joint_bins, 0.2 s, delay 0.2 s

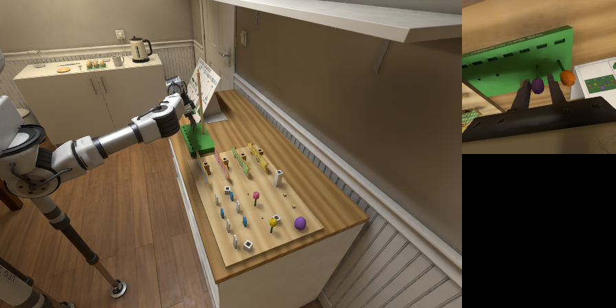R joints -9 96 -95 72 80 -84 82, 749 442 906, 29 1 -96, 0 100 2, 34. Torso joints 621. Base. Camera 561 -578 1498, 29 73 -62, 93 -37 1

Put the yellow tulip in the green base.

130 136 137 129 133 117 124 78 128 128 128 128
